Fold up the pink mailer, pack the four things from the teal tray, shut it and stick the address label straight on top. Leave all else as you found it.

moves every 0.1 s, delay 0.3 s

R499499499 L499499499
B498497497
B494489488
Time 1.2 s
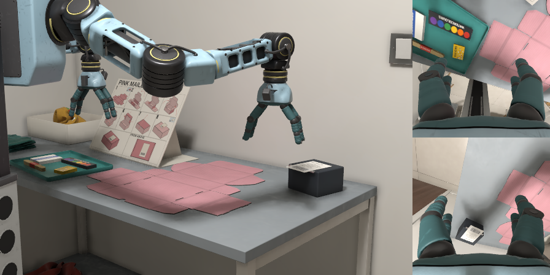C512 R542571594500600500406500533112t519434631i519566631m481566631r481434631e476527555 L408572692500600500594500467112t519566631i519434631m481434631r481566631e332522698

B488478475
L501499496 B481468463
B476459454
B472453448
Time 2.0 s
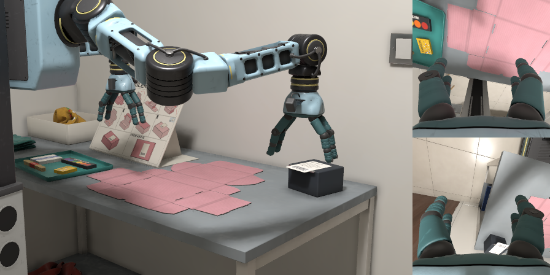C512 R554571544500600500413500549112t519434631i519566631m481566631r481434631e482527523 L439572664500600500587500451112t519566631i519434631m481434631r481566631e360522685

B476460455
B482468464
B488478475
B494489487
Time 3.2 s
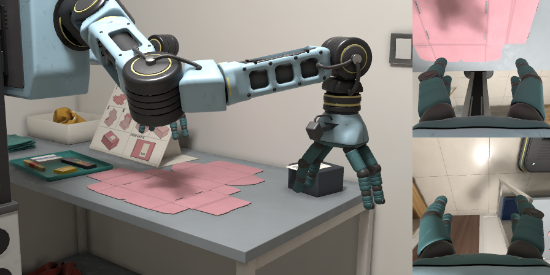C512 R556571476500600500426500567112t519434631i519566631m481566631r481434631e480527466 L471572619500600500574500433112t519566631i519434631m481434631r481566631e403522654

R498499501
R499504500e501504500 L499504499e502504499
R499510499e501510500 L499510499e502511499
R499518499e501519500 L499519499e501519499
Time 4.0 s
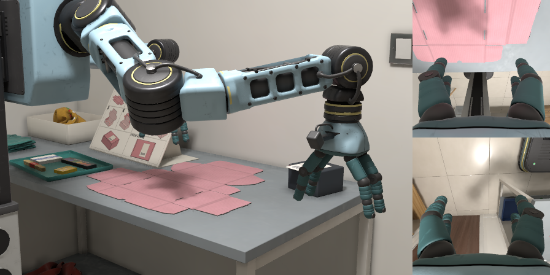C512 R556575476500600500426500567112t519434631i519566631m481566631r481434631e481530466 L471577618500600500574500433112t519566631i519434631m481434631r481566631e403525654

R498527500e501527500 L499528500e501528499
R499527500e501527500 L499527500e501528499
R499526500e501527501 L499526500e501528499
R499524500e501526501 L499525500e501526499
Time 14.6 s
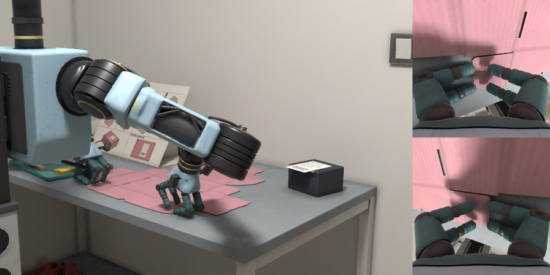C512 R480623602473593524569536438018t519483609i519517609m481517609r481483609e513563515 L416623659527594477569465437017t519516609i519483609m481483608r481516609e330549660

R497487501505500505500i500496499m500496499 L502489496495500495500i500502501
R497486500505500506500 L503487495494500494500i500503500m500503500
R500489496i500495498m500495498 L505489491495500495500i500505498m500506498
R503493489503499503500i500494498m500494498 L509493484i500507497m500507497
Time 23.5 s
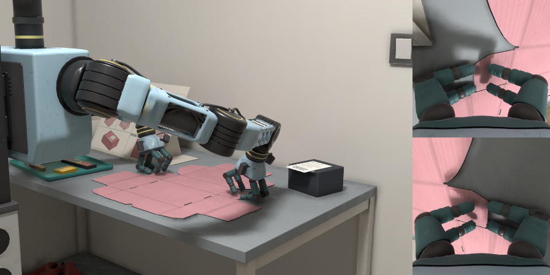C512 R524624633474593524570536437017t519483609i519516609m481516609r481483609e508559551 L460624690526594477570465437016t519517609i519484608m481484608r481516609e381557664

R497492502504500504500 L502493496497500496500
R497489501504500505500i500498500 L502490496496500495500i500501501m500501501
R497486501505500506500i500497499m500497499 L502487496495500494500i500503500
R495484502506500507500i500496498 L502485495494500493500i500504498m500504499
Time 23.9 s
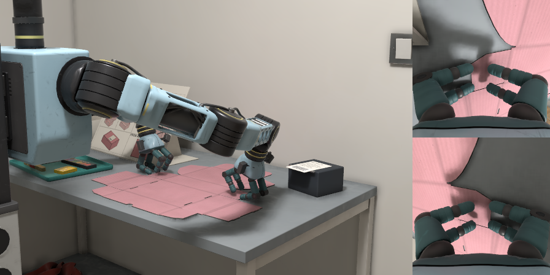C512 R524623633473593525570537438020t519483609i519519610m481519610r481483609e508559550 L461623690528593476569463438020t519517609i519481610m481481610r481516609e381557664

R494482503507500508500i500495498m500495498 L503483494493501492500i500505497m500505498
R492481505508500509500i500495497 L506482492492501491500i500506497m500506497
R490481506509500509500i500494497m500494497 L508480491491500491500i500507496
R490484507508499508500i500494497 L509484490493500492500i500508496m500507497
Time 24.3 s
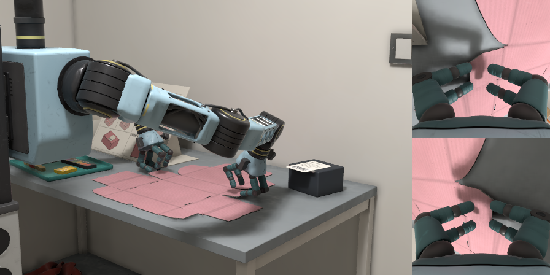C512 R524620634468591528567542440021t519483609i519520611m481520611r481483609e509559548 L461620690532591472568457440022t519517609i519479612m481479612r481516609e378557665

Rm500495498 Lm500507498
Rm500496500 L505497493m500505499
Rm500498501 Li500503500
Ri500500502m500500502 Li500501501m500500502
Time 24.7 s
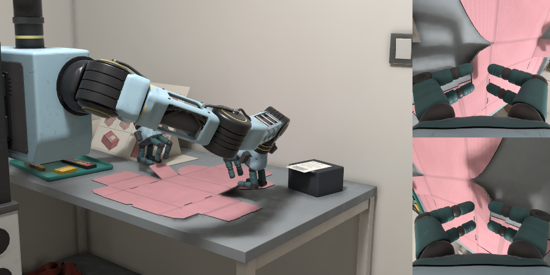C512 R522612635460584537563555444017t519483609i519517608m481517608r481483609e510559547 L462613688541584464563446444018t519517609i519482609m481482609r481516609e377557665

Rm500501503 Li500499502m500499503
Ri500502503m500502504 L502502496i500498503m500497504
R496500502501500501500i500503504m500503504 L503501495499500499500i500497504m500496505
R492496505502500503500 L507496492497500497500i500496504m500495505
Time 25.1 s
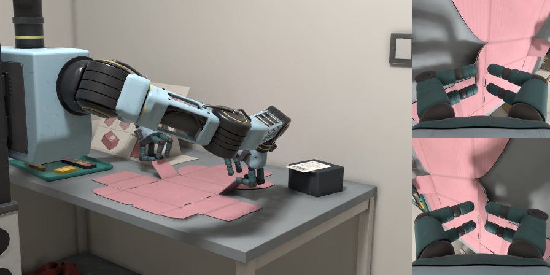C512 R521611636458582538562557445014t519483609i519513606m481513606r481483609e510559547 L463611687543583463561444445013t519517609i519488606m481488606r481516609e377557665

R488491509504500504500i500504504m500504504 L511492488496500496500i500496504m500495505
R484489513505500505500m500504504 L515490485495501495500i500496504m500495505
R481490515505500505500i500504504 L517491483495501495500i500495504m500495506
R480493516504500505500i500505504m500505505 L519494481496500496500i500495505m500494506
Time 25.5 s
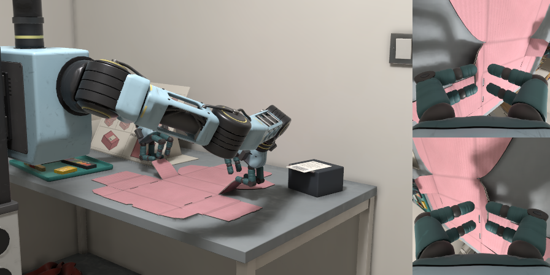C512 R521610636457581539561558446015t519483609i519514608m481514607r481483609e510559547 L464610687544581462561442446014t519517609i519486607m481486607r481516609e377557665

R479496517 L520496480497500497500i500494505m500493506
R478499518i500506504m500506505 L521499479i500493506m500492507
R477502519m500507506 L522502478498500499500m500491507
R476505520501500501500i500507505 L522506478i500492506m500490507
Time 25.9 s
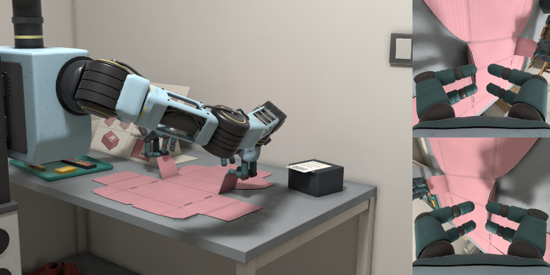C512 R515606641453577543558564449015t519483609i519514608m481514607r481483609e509559548 L469606682548577458557437448014t519517609i519486607m481487607r481516609e378557665

R476508520501500502500i500508505m500508506 L522509478499500499500i500491506m500489507
R477511519i500506504m500508505 L520508481499500498500m500496502
R477510518i500499499 L516506483i500497501m500503497
R478514515502500501500i500497497m500502500 L512507485i500501499m500505496
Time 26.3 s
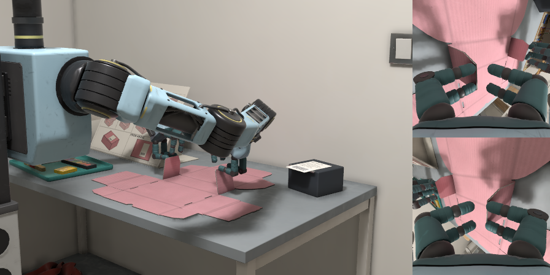C512 R508606647452576543557565449018t519483609i519517610m481517610r481483609e507560552 L476606676548576457557435449018t519517609i519482611m481481612r481516609e382558663

R481517514501500500500i500497497m500500499 L510508487499500499500i500503498m500504497
R485520512498500496500i500498498m500498498 L508508490i500504497
R488519510495501494500m500497498 L507508492
R494509504497501496500m500497498 L506508493i500503498
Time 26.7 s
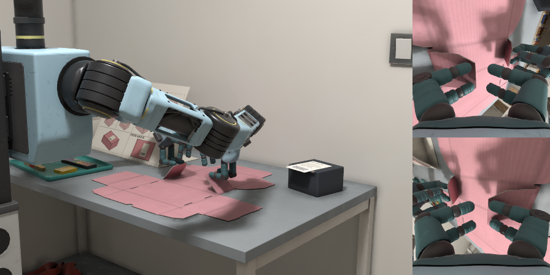C512 R501610653450575544556566450019t519483609i519518610m481522613r481483609e504561556 L482608671549575456556434449022t519517609i519479612m481482610r481516609e385560662

R500498499500500500500m500497498 L506510493501500500500i500503499
R506486492503500503500 L507513492504500503500i500502499
R511480487504500504500m500498499 L508516492507500507500
R516479483 L507517492508500508500
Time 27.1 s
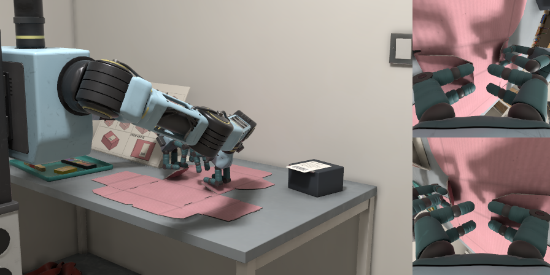C512 R498615656454578541558562448018t519483609i519517609m481519610r481483609e500562561 L485611668550575456556433450018t519517609i519482609m481483609r481516609e388561660

R518480482 L505516494507499508500
R520485481500500500500 L502511496505500505500
R518489482 L501507498503500503500
R512493487 L500503498502500501500
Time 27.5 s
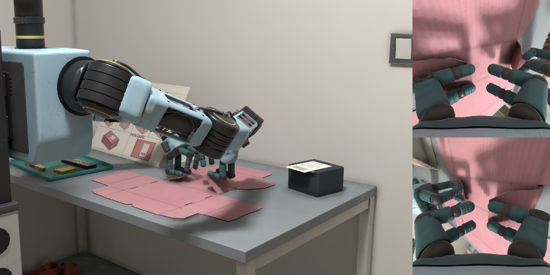C512 R502609653451575544556566450018t519483609i519517609m481517609r481483609e503562557 L487617666544581461560441446017t519517609i519484609m481483609r481516609e392561658

Li500499501m500500501
R502499497
Lm500499502
hold
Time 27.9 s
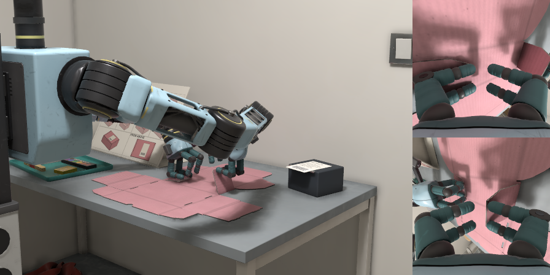C512 R507606648451575544556566450018t519483609i519517609m481517609r481483609e507560552 L488619666541584464562445444016t519517609i519484608m481484608r481516609e395560657

Li500498502m500498502
R502494496 L496493502496500497500
R508485491499500499500 L491479506491500491500m500497502
R511478483499500498500 L483467514490500489500
R509477475497500497500 L474460521m500499500
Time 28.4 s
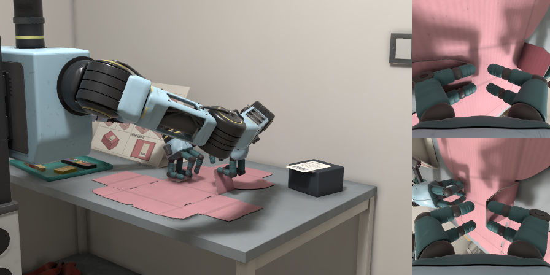C512 R508606647451575544556566450018t519483609i519517609m481517609r481483609e507560552 L488619666541584464562445444016t519517609i519484608m481485608r481516609e395560657

R502484465495500495500 L468459527i500500499m500500499
R494494456493500492500 L464460530499500499500
R488503450491499491500 L459468523502500502500
R485507446490499490500 L453478511505500506500m500501500
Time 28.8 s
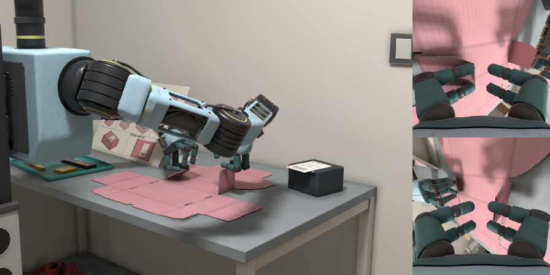C512 R511600643453577543557564449018t519483609i519517609m481517609r481483609e510558547 L484611669548576457557436449018t519517609i519483610m481482610r481516609e387560661

R483508445490499490500 L445490496508500509500
R482510445490500490500 L437500484510500512500
R480512448491500491500 L433507475511501514500
R478515450492500493500 L432511471512501514500
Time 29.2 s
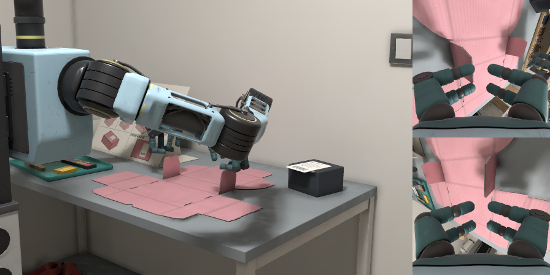C512 R509600628461585536563553444018t519483609i519517609m481517609r481483609e514557533 L471600677548578459558437448017t519517609i519483609m481483609r481516609e375556666

R475520454494499495500 L435516468510501513500
R472524457496499497500 L439521464508500511500
R470526461 L445528460505500508500
R470527464 L451533457
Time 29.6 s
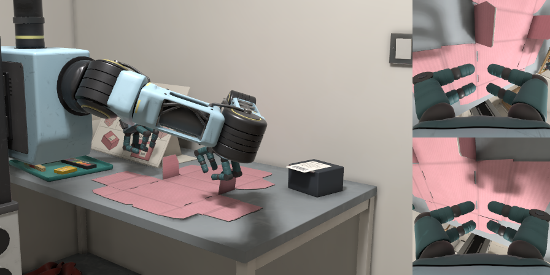C512 R503604610471592528568540439018t519483609i519517609m481517609r481483609e516555519 L450601671536588470565453441017t519517609i519483609m481484609r481516609e356553667

R473524469 L458534459
R477520475 L466529464
R484514483 L477521474
hold
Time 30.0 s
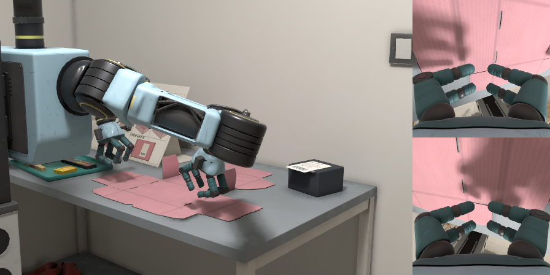C512 R494612597474593525570536438018t519483609i519517609m481517609r481483609e514555507 L431610660528593477570464438017t519517609i519483609m481484609r481516609e340551664

hold
L498501498
R499500499
hold
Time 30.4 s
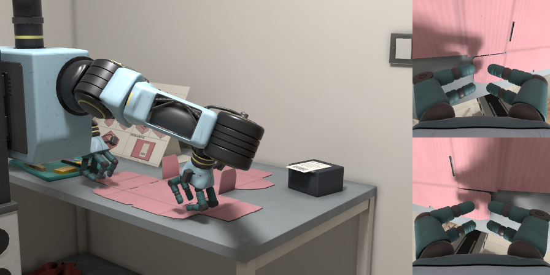C512 R489617591474593524570536438018t519483609i519517609m481517609r481483609e513555502 L422617650527593477570464438017t519517609i519483609m481484609r481516609e333550661

R499502499 L499501499
R500509498 L500509498500501500500
R501517497 L500516497
R501518497 L500518498
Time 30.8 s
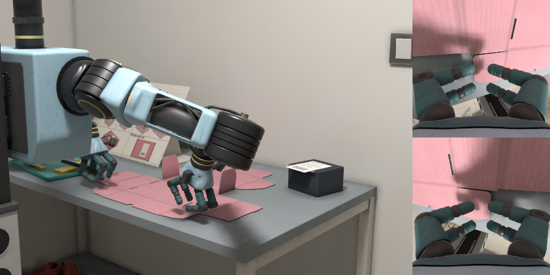C512 R488618590473593524570536438018t519483609i519517609m481517609r481483609e513555502 L422618650527593477570464438017t519517609i519483609m481484609r481516609e332550661

R500515499 L500515498
R497509501 L502509496500500500500
R494504504 L504504495
R493502505 L506502494m500499501
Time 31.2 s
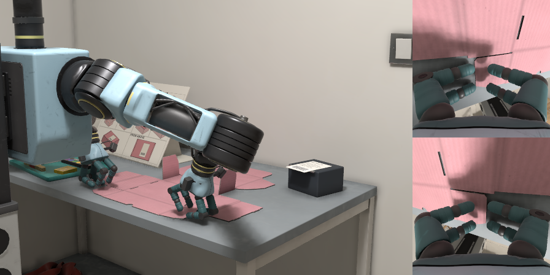C512 R489623590473593524570536438018t519483609i519517609m481517609r481483609e512556502 L422623649527593476569464437017t519517609i519483609m481484609r481516609e333551661

R494501505m500501501 L505501494i500499502
R496498503500501501500i500501502 L504498495499500499500m500498502
R497495502501500502500m500501502 L504496496498500498500
R497492502503500503500 L503493496497500496500m500500502
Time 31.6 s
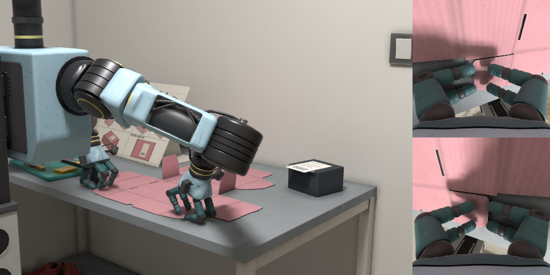C512 R487624591474593524570536438017t519483609i519516608m481516608r481483609e512557503 L423624648526594477569465437017t519517609i519484608m481484608r481516609e335553661

R497490502504500504500 L503490497496500495500i500502501
R496487502505500505500i500497500m500497500 L502488496495500495500
R496485502506500506500i500496499m500496499 L502485496494500494500i500504499m500503499
R495484503507500508500i500495498m500495498 L504484495493500492500i500505498m500504498
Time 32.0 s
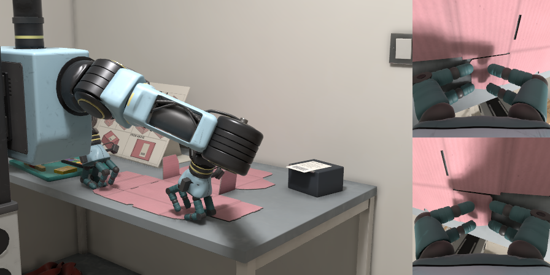C512 R487623591472593525569537438020t519483609i519519610m481519610r481483609e512557503 L424623648528593475569463438019t519517609i519481610m481481610r481516609e334553661

R494482504508500509500 L505482494492500491500i500506498m500506498
R492481506508500509500i500494497m500494497 L507481492492500490500i500507497m500506497
R490481508508500509500m500494498 L510481490492501491500i500508497m500507497
R487482510508500509500i500495498 L512482488492501491500
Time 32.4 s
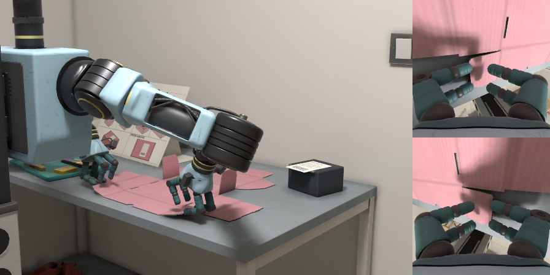C512 R486618592465589531566546441020t519483609i519520611m481520611r481483609e512555500 L424618647535589469566453441021t519517609i519479611m481479611r481516609e332551660

R486484512507500508500m500496500 L515484486492501492500i500506499m500505499
R484486513506499507500i500498501m500498501 L517486484493500493500
R483488514505500506500i500500502m500500502 L518488483495500494500i500501502m500500502
R482490516504500504500i500502503m500502503 L519491482496500496500i500498504m500497504e511504505
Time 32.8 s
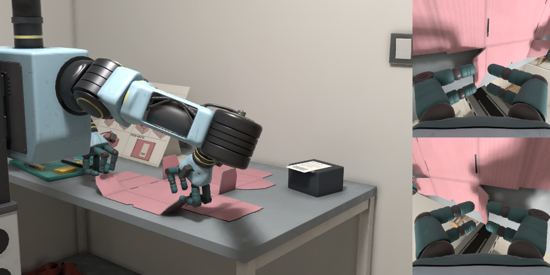C512 R484611594457582538561557445015t519483609i519514607m481514607r481483609e512553498 L427611645543582462561442445015t519517609i519486607m481486607r481516609e329548660

R481491516503500503500i500502502m500503503e503505513 L519492481i500496504m500496504
R480494516i500503501 L519495480498500498500i500495504m500495504
R479496517m500502501 L520498479i500495504m500495504
R478500518501500501500i500502500m500502500 L521501479i500494504m500494504
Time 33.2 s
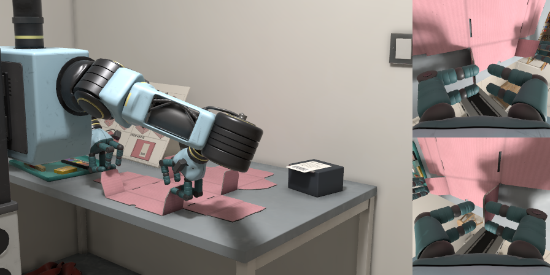C512 R479607599453578542558563448014t519483609i519513608m481513608r481483609e512555500 L432607641548577458557436448011t519517609i519489606m481489606r481516609e331550660

R478503519502500501500 L522504478499500499500i500494504m500494504
R478507519 L520505481i500497501m500498500
R479511518 L517507483499500499500i500500499
R480515516501500501500 L513508486m500501498
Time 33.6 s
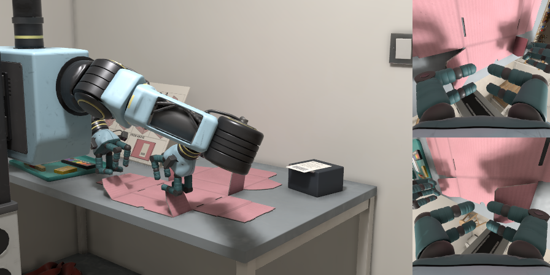C512 R471606605451576543557565449017t519483609i519516609m481516610r481483609e513558506 L440606634549576457557435449016t519517609i519484610m481483610r481516609e336552662

R482518515500500500500 L511508489
R485520512497501497500m500500499 L508508491500500499500
R488518510495501494500 L507508493
R494509504497500496500 L506508493
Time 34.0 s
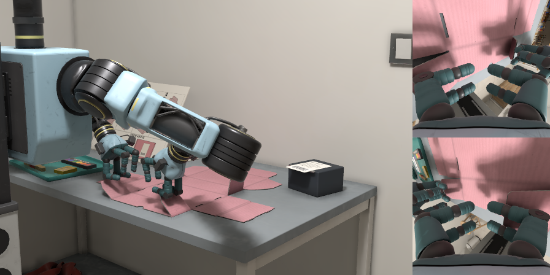C512 R465610611450575544556566450017t519483609i519516609m481517610r481483609e512563513 L445609628549575456556434450017t519517609i519483610m481483610r481516609e343557663

R500498499501500500500 L506510493501500500500
R507487493504500503500 L507513492503500503500
R512480488504500504500 L507516492506500506500
R516479484 L507517493507500508500
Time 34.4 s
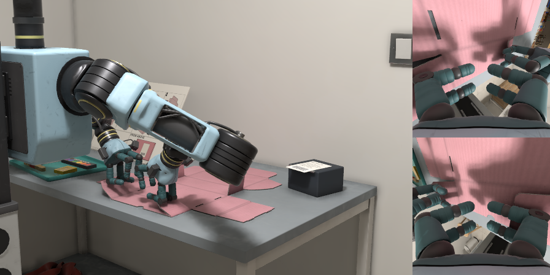C512 R461615614454579541558562447017t519483609i519517609m481517609r481483609e511567519 L448612626549575456556434450017t519517609i519483610m481483609r481516609e346559663

R518481482 L505516495507500508500
R519485481500500500500 L503511497506500506500
R518490482 L501507498
R513494487
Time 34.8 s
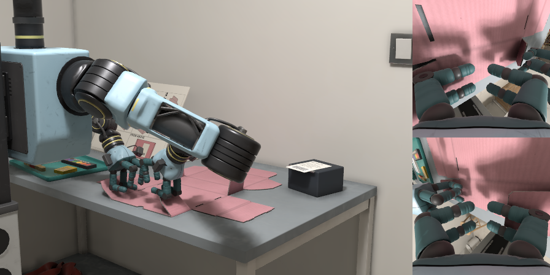C512 R465609611451575544556566450017t519483609i519516609m481517609r481483609e512564514 L450617624544580460560440446017t519517609i519483610m481483609r481516609e351562663

hold
hold
hold
Ri500501501
